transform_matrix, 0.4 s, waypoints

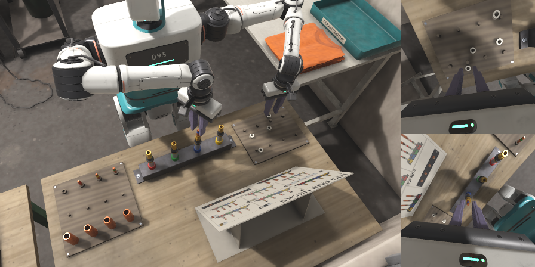R 363 56 182, 1 0 -100, -87 -50 -1, 24. L 308 402 45, 0 0 -100, -8 -100 0, 30. Base. Camera 831 -149 991, -47 22 -85, 37 93 3
right matrix: 0.498 -0.867 0.007 0.363 -0.867 -0.498 0.000 0.056 0.003 -0.006 -1.000 0.182; gripper: 0.024
left matrix: 0.997 -0.081 0.000 0.308 -0.081 -0.997 -0.004 0.402 0.000 0.004 -1.000 0.045; gripper: 0.030
base: 0.000 0.000 0.000

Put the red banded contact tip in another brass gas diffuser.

right matrix: 0.497 -0.868 0.001 0.359 -0.868 -0.497 0.001 -0.006 -0.001 -0.001 -1.000 0.213; gripper: 0.027
left matrix: 0.997 -0.080 0.000 0.309 -0.080 -0.997 -0.004 0.402 0.000 0.004 -1.000 0.045
